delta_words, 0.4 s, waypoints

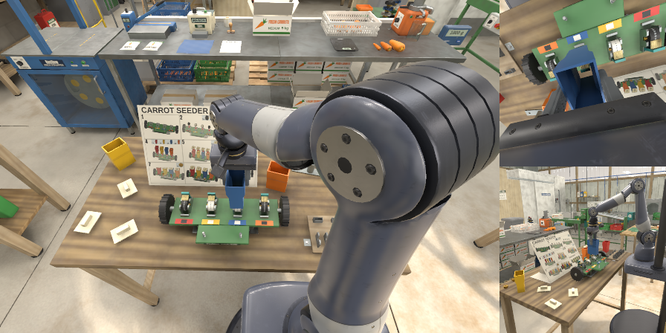R -38 504 378, 1 100 -1, -100 1 3, 51. Base. Camera 716, 0 76 65, 100 0 0

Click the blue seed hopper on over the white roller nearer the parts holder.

R down 11 tipnear 1 close 9 B500500500
